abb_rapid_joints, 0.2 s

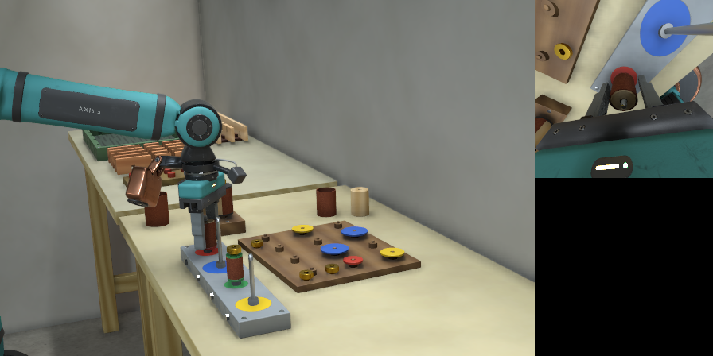R joints 2 -17 120 0 76 -150, 476 -13 56, 0 0 -100, -53 -85 0, 49. Camera 338 -1430 517, 18 95 -24, 98 -19 -5
MoveAbsJ [1.7,-17.0,120.3,-0.2,76.5,-149.7], vmax, fine, tool0;
g_MoveTo 49.0;

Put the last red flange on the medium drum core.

MoveAbsJ [1.7,-17.3,118.0,-0.2,79.0,-149.7], vmax, fine, tool0;
